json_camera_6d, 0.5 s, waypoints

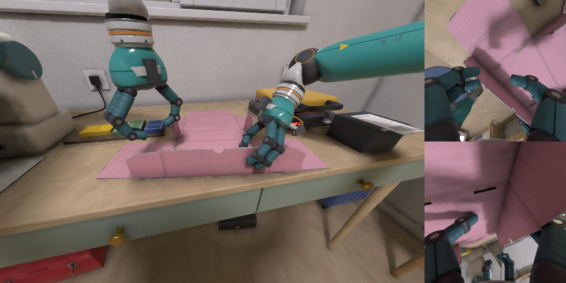R 80 35 327, -54 84 8, 16 19 -97, 60, tips 0 -38 140, 12 38 141, -12 40 141. L -119 -21 295, 0 85 53, 64 -41 65, 46, tips 0 32 129, 12 -31 131, -12 -31 131. Base. Head 0 31. Camera 988, 0 -85 -52
{"right": {"position": [0.080, 0.035, 0.327], "rotation": [0.826, 0.509, 0.241, 0.163, 0.193, -0.968], "gripper": 0.060, "thumb": [0.000, -0.038, 0.140], "index": [0.012, 0.038, 0.141], "middle": [-0.012, 0.040, 0.141]}, "left": {"position": [-0.119, -0.021, 0.295], "rotation": [-0.769, -0.339, 0.542, 0.639, -0.411, 0.650], "gripper": 0.046, "thumb": [0.000, 0.032, 0.129], "index": [0.012, -0.031, 0.131], "middle": [-0.012, -0.031, 0.131]}, "base": [0.000, 0.000, 0.000], "head": [0.002, 0.548]}

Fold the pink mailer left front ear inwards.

{"right": {"position": [0.084, 0.050, 0.328], "rotation": [0.843, 0.497, 0.204, 0.151, 0.146, -0.978], "gripper": 0.062, "thumb": [0.000, -0.041, 0.142], "index": [0.012, 0.037, 0.141], "middle": [-0.012, 0.039, 0.141]}, "left": {"position": [-0.144, -0.003, 0.278], "rotation": [-0.952, -0.160, 0.260, 0.305, -0.503, 0.809], "gripper": 0.047, "thumb": [0.000, 0.032, 0.130], "index": [0.012, -0.031, 0.131], "middle": [-0.012, -0.031, 0.131]}, "base": [0.000, -0.001, 0.000], "head": [0.002, 0.548]}
